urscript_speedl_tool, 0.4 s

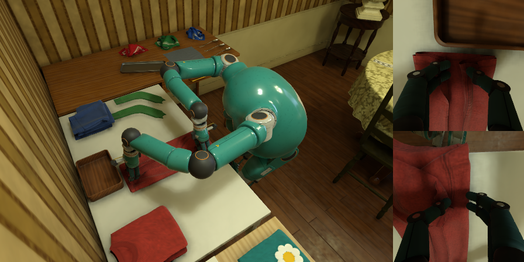R 19 918 788, 6 100 -7, 52 -9 -85, 28, tips 0 -23 145, 12 22 146, -12 22 147. L -296 926 668, -20 98 1, -52 -11 85, 28, tips 0 23 145, 12 -22 147, -12 -22 146. Base. Camera 958, 0 71 71, 100 1 0

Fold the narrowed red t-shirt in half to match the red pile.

speedl(in_tool([-0.001, 0.051, 0.001, 0.00, 0.00, 0.00]), a=5) # right
rq_move(198) # right
set_thumb([0.000, 0.000, 0.000]) # right
set_index([0.000, 0.000, 0.000]) # right
set_middle([0.000, 0.000, 0.000]) # right
speedl(in_tool([0.000, -0.041, -0.011, 0.19, 0.01, 0.04]), a=5) # left
rq_move(198) # left
set_thumb([0.000, 0.000, 0.000]) # left
set_index([0.000, 0.000, 0.000]) # left
set_middle([0.000, 0.000, 0.000]) # left
set_base([0.000, 0.000, 0.000])
